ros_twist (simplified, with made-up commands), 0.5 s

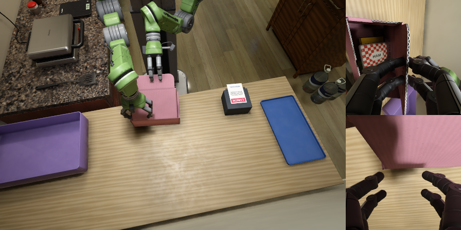R 639 -54 164, 0 -1 -100, 1 100 -1, 65, tips 19 -41 147, 18 40 147, -18 41 147, -18 -40 146. L 505 29 224, 77 -1 -64, 64 0 77, 0, tips 19 9 145, 18 -3 144, -18 -3 144, -18 9 146. Base. Camera 1013 109 897, -43 -2 -90, 4 100 -4

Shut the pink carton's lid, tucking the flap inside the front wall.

right_twist: {linear: {x: 0.002, y: 0.012, z: -0.088}, angular: {x: 0.00, y: 0.01, z: -0.01}}
right_gripper: {position: 0.066}
right_thumb: {thumb_x: 0.000, thumb_y: 0.000, thumb_z: 0.000}
right_index: {index_x: 0.000, index_y: 0.000, index_z: 0.000}
right_middle: {middle_x: 0.000, middle_y: 0.000, middle_z: 0.000}
right_ring: {ring_x: 0.000, ring_y: 0.000, ring_z: 0.000}
left_twist: {linear: {x: 0.000, y: 0.000, z: 0.000}, angular: {x: 0.00, y: 0.00, z: 0.00}}
left_gripper: {position: 0.000}
left_thumb: {thumb_x: 0.000, thumb_y: 0.000, thumb_z: 0.000}
left_index: {index_x: 0.000, index_y: 0.000, index_z: 0.000}
left_middle: {middle_x: 0.000, middle_y: -0.002, middle_z: 0.002}
left_ring: {ring_x: 0.000, ring_y: 0.000, ring_z: 0.000}
cmd_vel: {linear: {x: 0.000, y: 0.000}, angular: {z: 0.000}}
